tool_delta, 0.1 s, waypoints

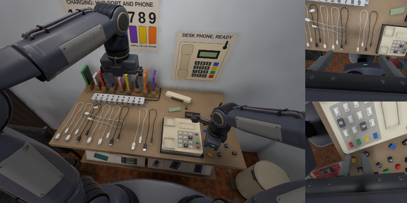R 239 581 259, 0 100 0, 38 0 92, 23. L -104 344 382, 0 100 0, 99 0 -12, 110. Base. Camera 1511, 0 75 66, 100 0 0

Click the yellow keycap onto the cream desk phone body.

R464488521500500518500 L501500500500500500500 B501500500
